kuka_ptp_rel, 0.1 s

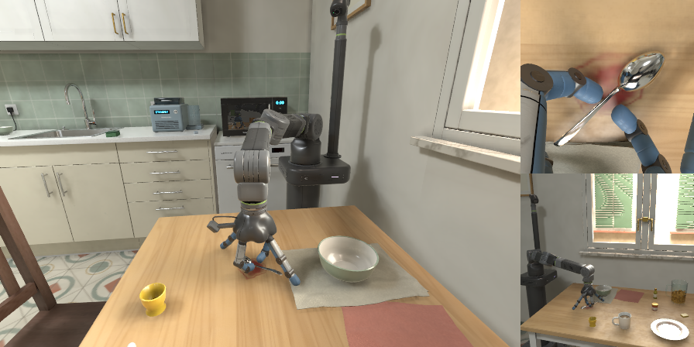R joints 44 81 64 38 116 -81 34, 631 -292 5, 0 0 -100, -72 69 0, 18, tips 0 -17 133, 112 0 132, 0 17 132, -112 0 132. Camera 1134 -324 401, -95 9 -30, 10 99 -2

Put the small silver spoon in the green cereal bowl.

GRIP(17.3)
